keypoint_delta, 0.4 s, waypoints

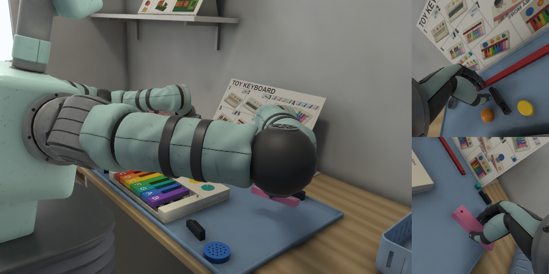R 184 385 759, -9 99 -14, 57 17 80, 24, tips 13 21 104, 18 58 105, 4 58 106. L -13 396 1105, 0 100 0, -54 0 -84, 20, tips 13 -23 105, 18 -55 105, 4 -56 105. Base. Camera 474, 1 32 95, 100 -4 0

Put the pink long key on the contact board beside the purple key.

R456499524546493472496495457t501516495i499490498m500492498 L500500500501500504497500496t500500500i500501500m500500500 B500500500
